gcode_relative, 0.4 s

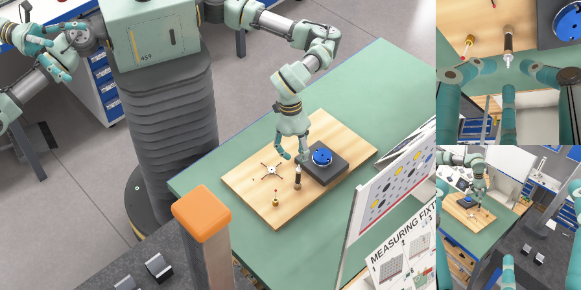R 266 -256 483, 65 75 -7, 74 -65 -17, 142, tips 0 -82 147, 71 41 147, -71 41 147. L 570 270 159, 28 3 -96, -59 80 -15, 33, tips 0 24 146, 22 -12 147, -22 -12 147. Base. Camera 1440 -166 1370, -62 15 -77, 31 95 -7

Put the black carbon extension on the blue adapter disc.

T1 G91 G1 X0.3 Y0.1 Z0.0
T2 G91 G1 X9.9 Y0.5 Z-25.8 A-1.4 B11.0 C-0.1 S25.2
T2 M100 (thumb) 0.0 -3.2 -1.1
T2 M100 (index) -5.5 3.0 -1.7
T2 M100 (middle) 5.5 2.0 -1.7
